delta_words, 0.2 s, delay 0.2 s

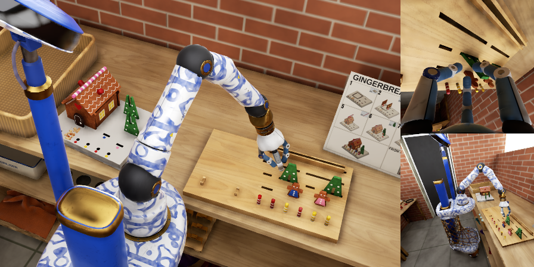R 306 1318 1146, 39 91 -14, 85 -42 -32, 24, tips 0 -19 147, 18 10 146, -18 10 146. Base. Camera 2216, 2 72 70, 100 -3 0

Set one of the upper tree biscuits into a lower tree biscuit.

R right 2 down 4 away 2 tipaway 0t500500500i500500500m500500500 B500500500
